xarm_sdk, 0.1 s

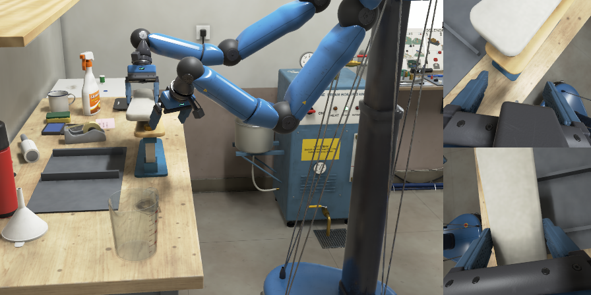R 706 -52 202, 1 53 -85, 100 -1 0, 82. L 627 148 196, 29 -49 -82, -86 -50 0, 94. Base. Camera 654 1708 726, -12 -92 -37, -99 12 1
right.set_servo_cartesian([705.8, -52.2, 201.9, 179.8, -32.3, 89.6])
right.set_gripper_position(743)
left.set_servo_cartesian([626.8, 147.5, 196.3, -179.7, -34.5, -59.8])
left.set_gripper_position(850)
base.move(0.0, 0.0, 0.0)

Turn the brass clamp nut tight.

right.set_servo_cartesian([714.0, -42.0, 203.0, 179.8, -31.6, 89.8])
right.set_gripper_position(653)
left.set_servo_cartesian([622.6, 153.3, 196.4, -179.7, -37.8, -50.9])
base.move(0.2, -0.1, 0.0)
